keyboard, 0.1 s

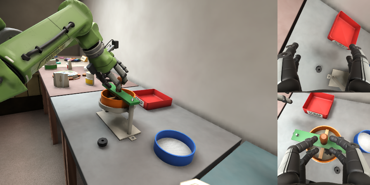R -70 173 546, 38 78 49, 79 0 -62, 29, tips 19 -22 146, 18 22 147, -18 22 147, -18 -22 147. L -115 205 829, 49 84 21, 77 -31 -56, 126, tips 18 75 147, 18 -74 146, -18 -74 146, -18 74 146. Base. Camera 355, 4 34 94, 99 -11 0

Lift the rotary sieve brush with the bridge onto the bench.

R> f1 x25 thumb 0 1 -1 index 0 -2 -1 middle 0 -2 -1 ring 0 2 -1 L> a8 r10 s5 i5 e7 j1
